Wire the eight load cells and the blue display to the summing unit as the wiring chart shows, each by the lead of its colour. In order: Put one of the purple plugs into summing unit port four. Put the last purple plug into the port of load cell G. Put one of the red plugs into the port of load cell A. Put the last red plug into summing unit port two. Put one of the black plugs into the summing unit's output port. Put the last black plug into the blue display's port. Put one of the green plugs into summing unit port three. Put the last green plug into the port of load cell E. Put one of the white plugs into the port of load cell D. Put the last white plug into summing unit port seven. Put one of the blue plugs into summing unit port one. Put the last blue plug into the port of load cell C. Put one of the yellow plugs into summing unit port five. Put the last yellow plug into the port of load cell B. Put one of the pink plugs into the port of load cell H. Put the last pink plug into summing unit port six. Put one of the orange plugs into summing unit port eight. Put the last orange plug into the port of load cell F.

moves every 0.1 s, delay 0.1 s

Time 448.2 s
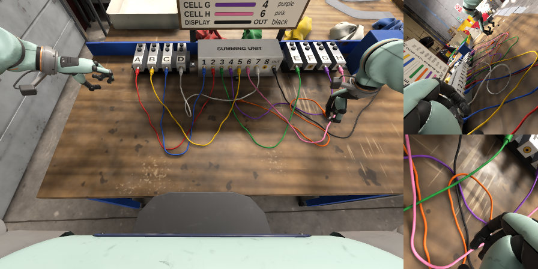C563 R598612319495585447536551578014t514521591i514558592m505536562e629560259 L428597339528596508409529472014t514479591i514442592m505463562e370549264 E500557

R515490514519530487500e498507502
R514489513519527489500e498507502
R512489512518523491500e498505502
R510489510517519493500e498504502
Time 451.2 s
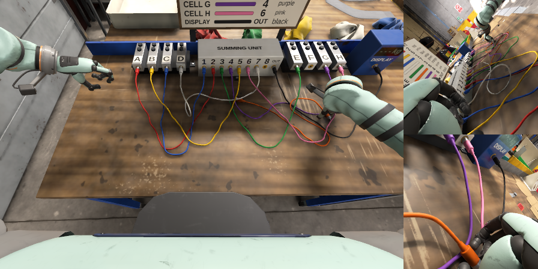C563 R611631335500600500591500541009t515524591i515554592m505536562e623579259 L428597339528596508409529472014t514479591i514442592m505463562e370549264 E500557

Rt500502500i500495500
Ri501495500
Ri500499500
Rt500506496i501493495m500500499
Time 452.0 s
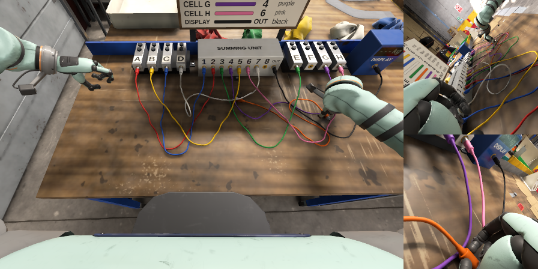C563 R611631335500600500591500541003t515527590i515549591m505536560e623579259 L428597339528596508409529472014t514479591i514442592m505463562e370549264 E500557

Rt502520488
Rm500500497
hold
R500494499
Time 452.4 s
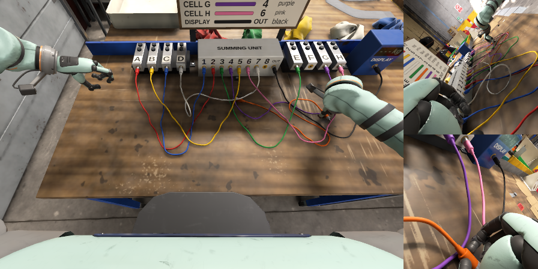C563 R610631335500600500591500541003t515527591i516548592m506537557e623579259 L428597339528596508409529472014t514479591i514442592m505463562e370549264 E500557

R500486499m500500498
R500477499
R499469499
R500469499
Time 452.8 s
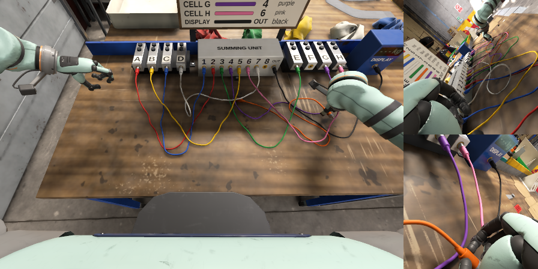C563 R610626335500600500591500541002t515528590i516548592m506537554e624577259 L428597339528596508409529472014t514479591i514442592m505463562e370549264 E500557

R500474500i504481485m500501499
R500483500
hold
hold
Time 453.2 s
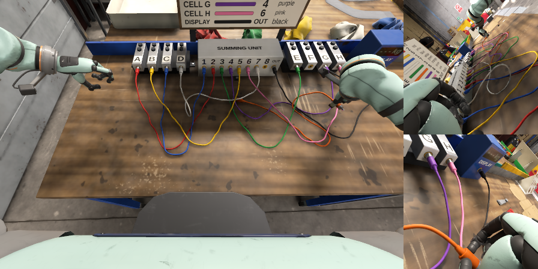C563 R610616336500600500591500541002t515528590i516548592m506537553e626572260 L428597339528596508409529472014t514479591i514442592m505463562e370549264 E500557

hold
R499497499500499500500
R497489500499493499500
R494480502497486498500
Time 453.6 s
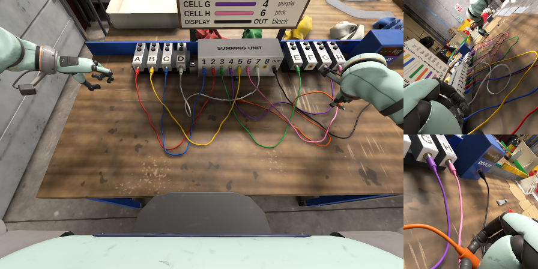C563 R610615336500600500591500542002t515528590i515548592m506538553e626572260 L428597339528596508409529472014t514479591i514442592m505463562e370549264 E500557

R489471505495478497500
R486463507494471496500
R485459507495468495500
R485457507495467494500
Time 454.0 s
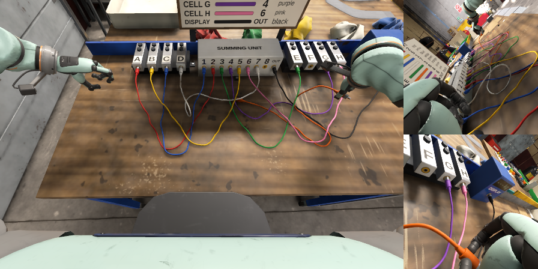C563 R606604338506600494573500568002t515528590i515548592m506538553e627566261 L428597339528596508409529472014t514479591i514442592m505463562e370549264 E500557

R484458506496467494500
R484457506497467493500
R485457506498467493500e498492507
R485457506498467492500
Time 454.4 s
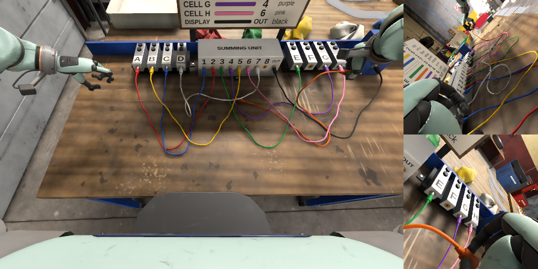C563 R600586341520598494531499595002t515528590i515548592m506538553e628558263 L428597339528596508409529472014t514479591i514442592m505463562e370549264 E500557

R483456505499468491500
R482453505501469491500
R479449504502472489500
R476445504504476488500e489483524
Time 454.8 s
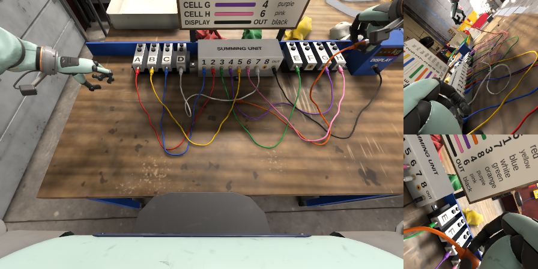C563 R592566345533594506482500598002t515528590i515548592m506538553e627554267 L428597339528596508409529472014t514479591i514442592m505463562e370549264 E500557

R474444502505482487500e485479528
R473444501506488487500e482474529
R472444500507494487500e479467528
R471445500507498486500e475464528
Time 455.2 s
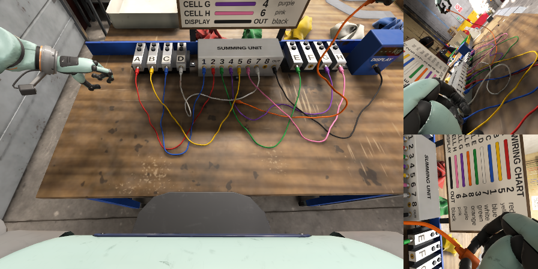C563 R582542346547585523455500589002t515528590i515548592m506538553e621543278 L428597339528596508409529472014t514479591i514442592m505463562e370549264 E500557

R471445499508499486500e472463526
R471445499508500487500e470462522 Le501501502
R471446499508500487500
R471446499508500486500e467458512
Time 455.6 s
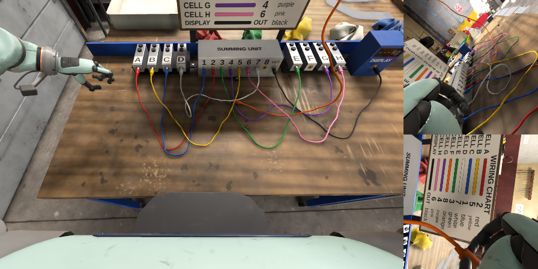C563 R570519348563571533454500589002t515528590i515548592m506538553e609527289 L428597339528596508409529472014t514479591i514442592m505463562e370549264 E500557

R472446499508500486500e467458506
R472445499508499486500e466461503
R472445499508499486500e464463501
R473445498508500486500e462469501
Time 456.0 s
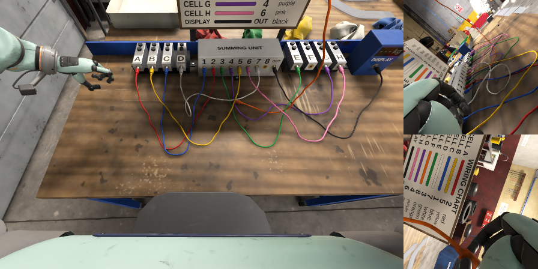C563 R557494348576552539454501589002t515528590i515548592m506538553e594507292 L428597339528596508409529472014t514479591i514442592m505463562e370549264 E500557

R475445498508499486500e460478504
R477446499508499487500
R482451500507499489500
R488456500506499491500
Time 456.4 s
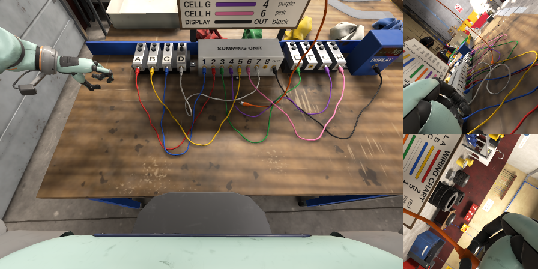C563 R546470348584531544454501589002t515528590i515548592m506538553e577495293 L428597339528596509409530472014t514479591i514442592m505463562e370549264 E500557

R494460499505499493500
R497462498504500494500
R499463498503500495500
R500464499503499496500
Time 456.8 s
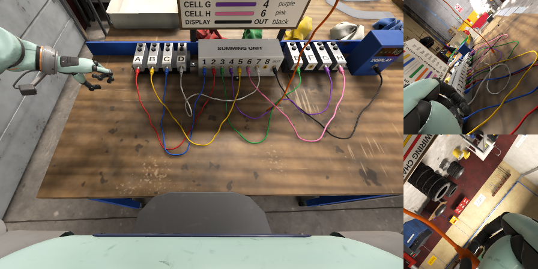C563 R542451348587519545454501589002t515528590i515548592m506538553e565489290 L429597339528596508409530472014t514479591i514442592m505463562e370549264 E500557

R501467500503499497500
R502473500502499497500
R502485500
R502495500501499499500
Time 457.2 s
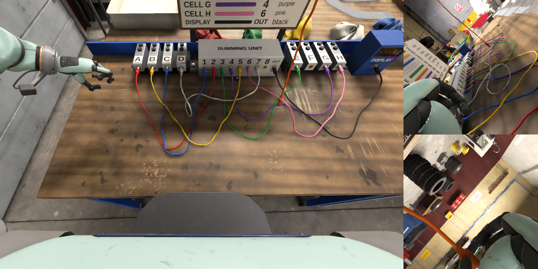C563 R541437348588513545454501589002t515528590i515548592m506538553e555483284 L429597339528596508409530472014t514479591i514442592m505463562e370549264 E500557

hold
hold
R502499499501500500500
hold
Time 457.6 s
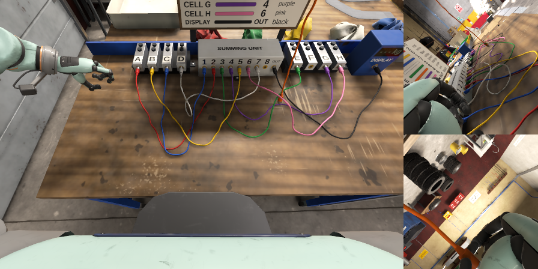C563 R541436349588512546454500589002t515528590i515548592m506538553e554482283 L429597339528596508409530472014t514479591i514442592m505463562e370549264 E500557

hold
hold
R502499498
hold
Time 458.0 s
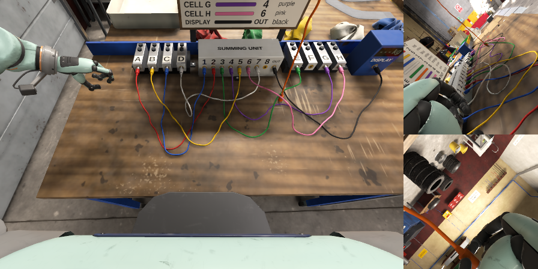C563 R541436349588512546454500589002t515528590i515548592m506538553e555482284 L429597339528596509409530472014t514479591i514442592m505463562e370549264 E500557

hold
hold
hold
hold
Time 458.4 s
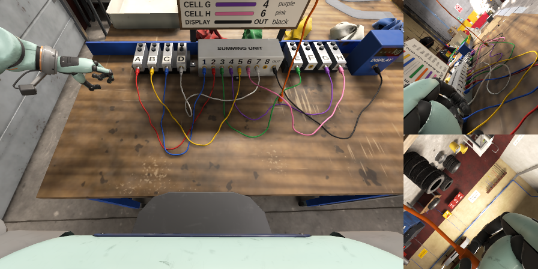C563 R541436349588512546454500589002t515528590i515548592m506538553e555482283 L429597339528596508409530472014t514479591i514442592m505463562e370549264 E500557

hold
hold
hold
R512497495500498500500
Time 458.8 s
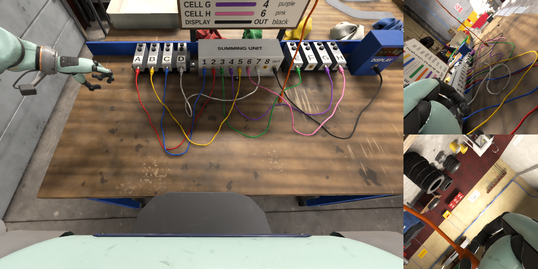C563 R541436349588512546454500589002t515528590i515548592m506538553e555482284 L429597339528596508409530472014t514479591i514442592m505463562e370549264 E500557

R524494492500496500500
R537492490500494500500
R546491488500493501500
R550490486500492501500
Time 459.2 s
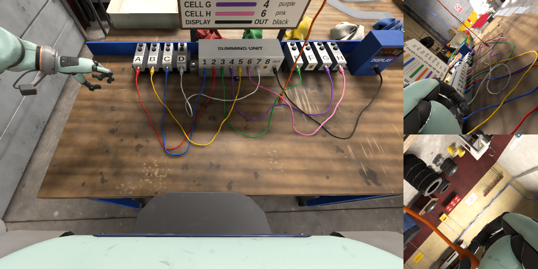C563 R550434347585511551449500586002t515528590i515548592m506538553e565483284 L429597339528595508409530472014t514479591i514442592m505463562e370549264 E500557

R550489486500492500500
R548489486500493500500
R548490486500493500500
R547490487500492500500
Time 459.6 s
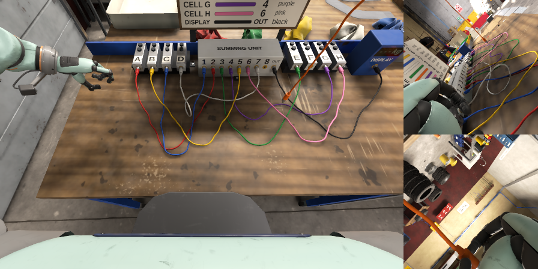C563 R571430342578512561439500579002t516528590i515548592m506538553e581485281 L428597339528596509409530472014t514479591i514442592m505463562e370549264 E500557

R544491488500493500500
R535492490500495500500
R524494493500497500500
R512497495
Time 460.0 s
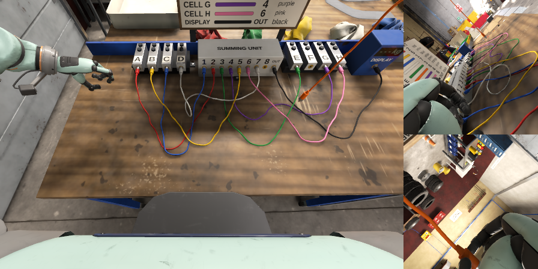C563 R588427337571512569431500572002t516528590i515548592m506538553e590487277 L428597339528596509409530472014t514479591i514442592m505463562e370549264 E500557

hold
R499498499500500500500
R500498499
hold
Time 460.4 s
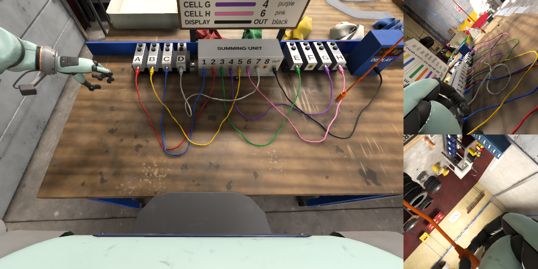C563 R591426337571512570430500571002t516528590i515548592m506538553e591487276 L428597339528596508409530472014t514479591i514442592m505463562e370549264 E500557

hold
hold
R501499497
R502499497
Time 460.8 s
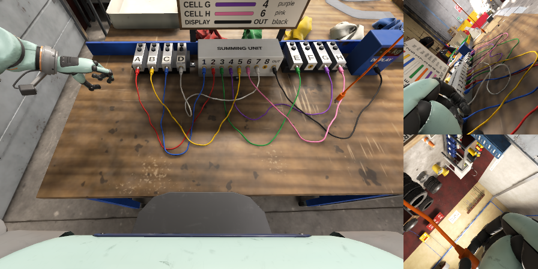C563 R592426337571512570430500571002t516528590i515548592m506538553e591487276 L428597339528596509409530472014t514479591i514442592m505463562e370549264 E500557

hold
hold
hold
hold
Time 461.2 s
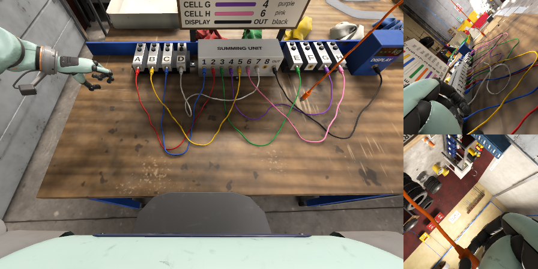C563 R592426336571512570430500571002t516528590i515548592m506538553e592487276 L428597339528596508409530472014t514479591i514442592m505463562e370549264 E500557

hold
hold
hold
hold
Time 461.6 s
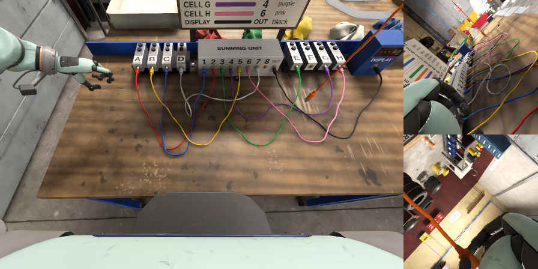C563 R592426336571512570430500571002t516528590i515548592m506538553e592487276 L428597339528596508409530472014t514479591i514442592m505463562e370549264 E500557

hold
hold
hold
hold
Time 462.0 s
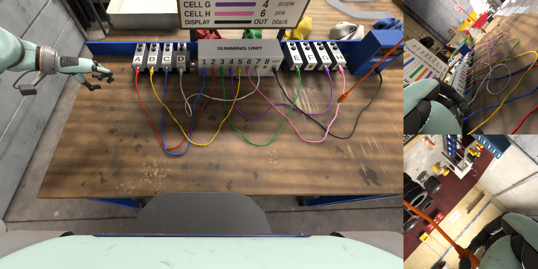C563 R592426336571512570430500571002t516528590i515548592m506538553e592487276 L428597339528596508409530472014t514479591i514442592m505463562e370549264 E500557

hold
hold
hold
hold
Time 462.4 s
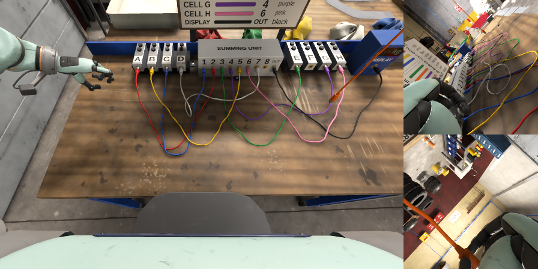C563 R592426336571512570430500571002t516528590i515548592m506538553e592487276 L428597339528596508409530472014t514479591i514442592m505463562e370549264 E500557

hold
hold
hold
hold
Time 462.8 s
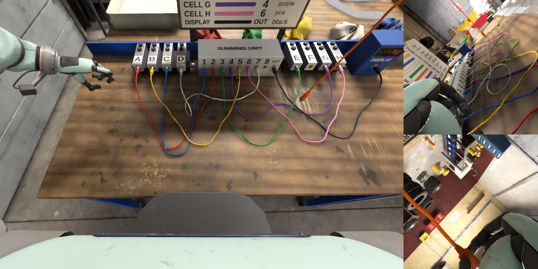C563 R592426336571512570430500571002t516528590i515548592m506538553e592487276 L428597339528596508409530472014t514479591i514442592m505463562e370549264 E500557

hold
hold
hold
hold
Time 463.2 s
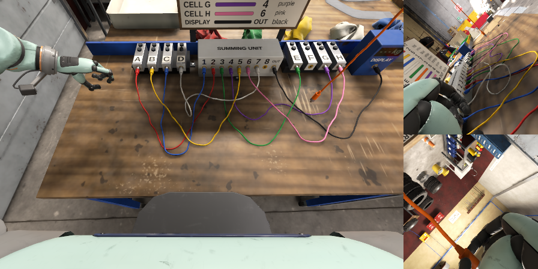C563 R592426336571512570430500571002t516528590i515548592m506538553e592487276 L428597339528596508409530472014t514479591i514442592m505463562e370549264 E500557

hold
hold
hold
hold
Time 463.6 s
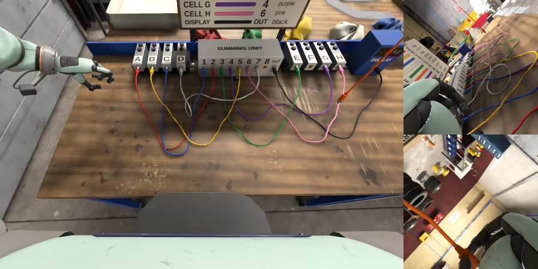C563 R592426336571512570430500571002t516528590i515548592m506538553e592487276 L428597339528596508409530472014t514479591i514442592m505463562e370549264 E500557

hold
hold
hold
hold
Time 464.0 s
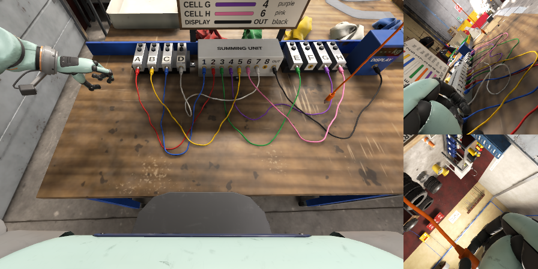C563 R592426336571512570430500571002t516528590i515548592m506538553e592487276 L428597339528596508409530472014t514479591i514442592m505463562e370549264 E500557

hold
hold
hold
hold
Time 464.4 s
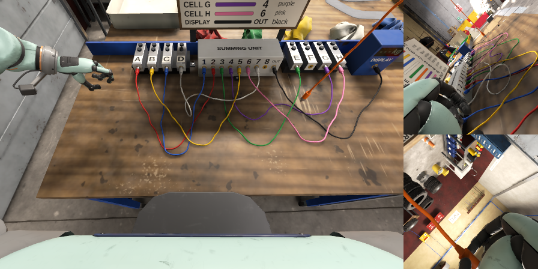C563 R592426336571512570430500571002t516528590i515548592m506538553e592487276 L428597339528596508409530472014t514479591i514442592m505463562e370549264 E500557

hold
hold
hold
hold
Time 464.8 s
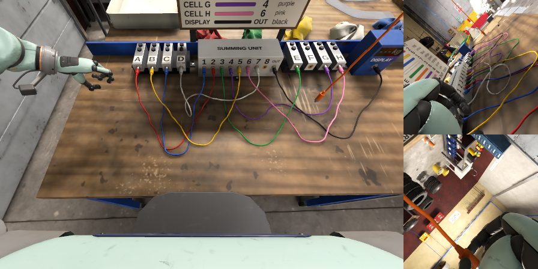C563 R592426336571512570430500571002t516528590i515548592m506538553e592487276 L428597339528596508409530472014t514479591i514442592m505463562e370549264 E500557

hold
hold
hold
hold
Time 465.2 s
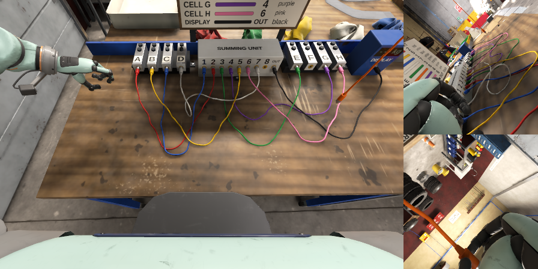C563 R592426336571512570430500571002t516528590i515548592m506538553e592487276 L428597339528596508409530472014t514479591i514442592m505463562e370549264 E500557

hold
Rt501519488i505481484
hold
B501496500
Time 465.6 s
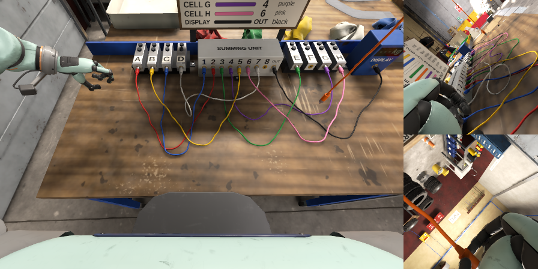C563 R592426336571512570430500571002t516528590i515548592m506538553e592487276 L428597339528596508409530472014t514479591i514442592m505463562e370549264 E500557

B505484501
L502498499500500500500 B509470502
B513458502
B516450502
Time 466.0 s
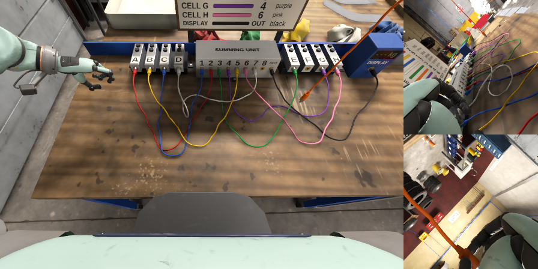C563 R592425336571511570430500571002t516528590i515548592m506538553e595487277 L430597339529595509409531472014t514479591i514442592m505463562e373549265 E500557

R509501501500499501500 B516447502
B515449502
L496499497 B513457502
B510469502
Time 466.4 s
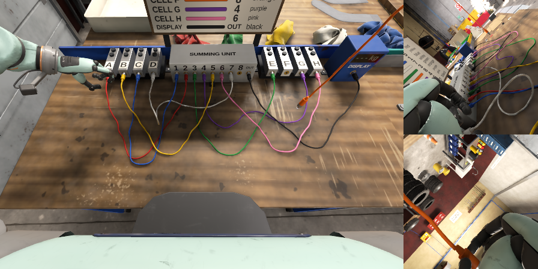C563 R592427337570513570429499571002t516528590i515548592m506538553e590487275 L428597339528596508409529472014t514479591i514442592m505463562e368549263 E500557

B505484501
hold
hold
hold
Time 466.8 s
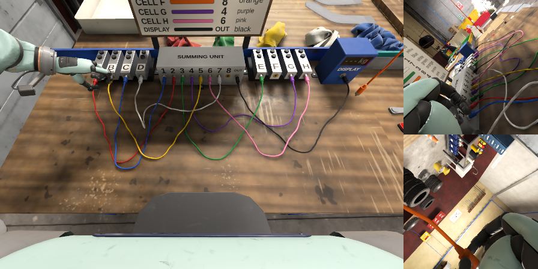C563 R591426336570512570429500571002t516528590i515548592m506538553e589487275 L427597338528596508409529472014t514479591i514442592m505463562e368549263 E500557

hold
hold
hold
hold
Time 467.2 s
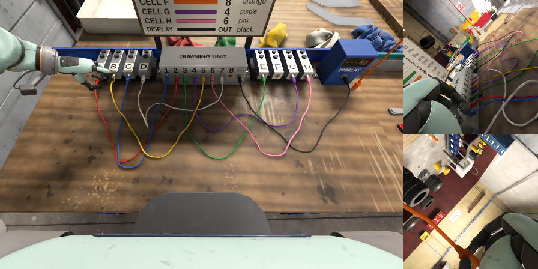C563 R592426337570512570429500571002t516528590i515548592m506538553e592487276 L429597339529595508409530472014t514479591i514442592m505463562e370549264 E500557

hold
hold
R503499493
R510502490500499500500
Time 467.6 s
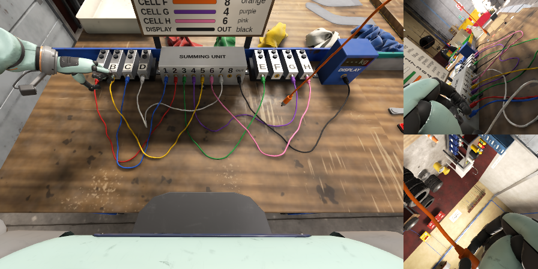C563 R592426336570512570429500571002t516528590i515548592m506538553e592487276 L428597339529595508409530472014t514479591i514442592m505463562e370549264 E500557

R517504486
R521505483500499500500
R521505481500498500500
R520505481
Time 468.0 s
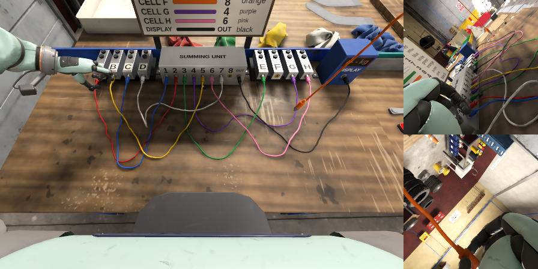C563 R597428331569511571428500570002t516528590i515548592m506538553e597490274 L428597339529595508409530472014t514479591i514442592m505463562e370549264 E500557

R520506480500499500500
R521505479500498501500
R523506479499498501500
R523506479499498500500
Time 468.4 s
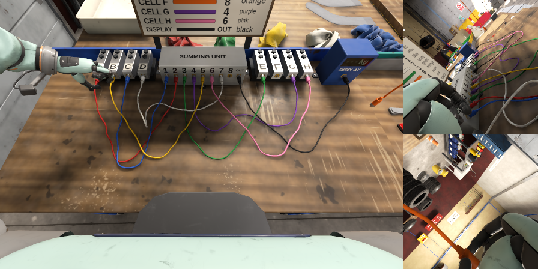C563 R606431323567511573426499568002t516528590i515548592m506538553e605493269 L428597339529595508409530472014t514479591i514442592m505463562e370549264 E500557

R522505480
R518506482500499500500
R510514486500499500500t500519489
R501522490500499500500
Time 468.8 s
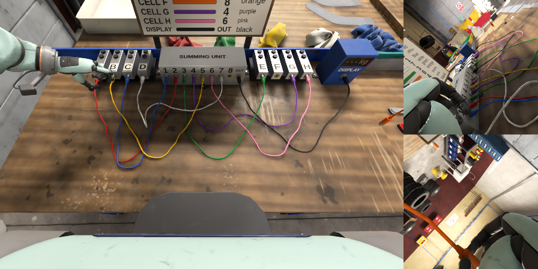C563 R615434315565511575425500566002t516528590i515548592m506538553e611497265 L428597339529595508409530472014t514479591i514442592m505463562e370549264 E500557

R492527493499498501500
R483528496
R469526500498497502500
R456523503497496503500
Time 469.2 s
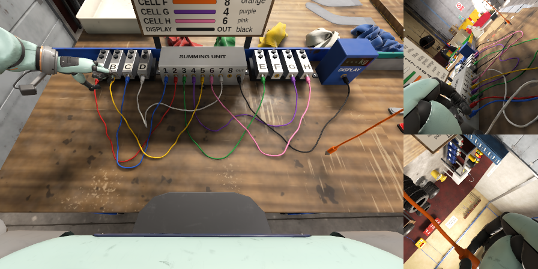C563 R612446312564512576424500565002t515528590i515548592m506538553e620507259 L428597339528595508409530472014t514479591i514442592m505463562e369549264 E500557

R448520506496496503500
R443519508495496503500
R443521508495495503500
R445524509495495504500
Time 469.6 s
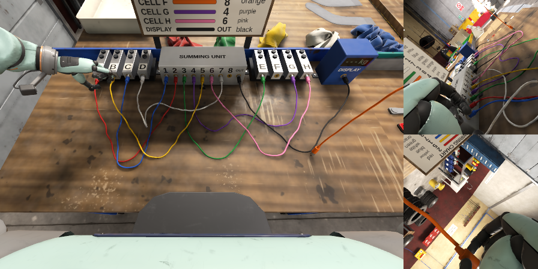C563 R591456315560518578421500561002t515528590i515548592m506538553e619507261 L428597339528595508409530472014t514479591i514442592m505463562e370549264 E500557

R448528509495495504500
R450531510495495504500
R452534511494495504500
R455536511493494504500
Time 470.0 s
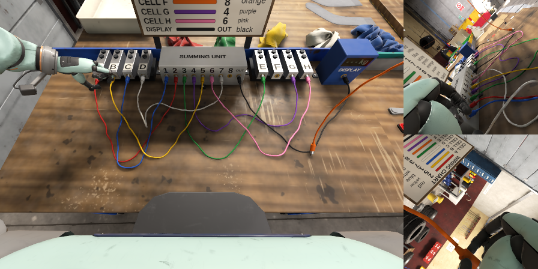C563 R568469320554526580417500556002t515528590i515548592m506538553e615505267 L428597339528595508409530472014t514479591i514442592m505463562e370549264 E500557

R458539511493494505500
R460542510492494505500
R464544509490493505500
R467547509489492506500
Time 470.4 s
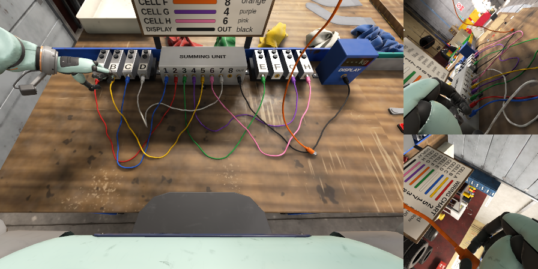C563 R549487325546538580413500550002t515528590i515548592m506538553e611505275 L428597339528595508409530472014t514479591i514442592m505463562e370549264 E500557

R470549509488492507500
R474550509487492507500
R477552508486492506500
R480554507486491505500
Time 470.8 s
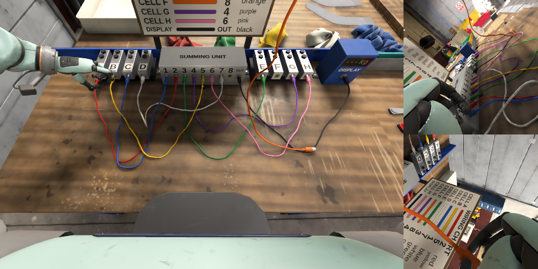C563 R534509329533555576408500540002t515528590i515548592m506538553e608512284 L428597339528595508409530472014t514479591i514442592m505463562e370549264 E500557

R484554506486492505500e500536517
R488555506486492505500
R492557505486492505500
R495558505486492504500
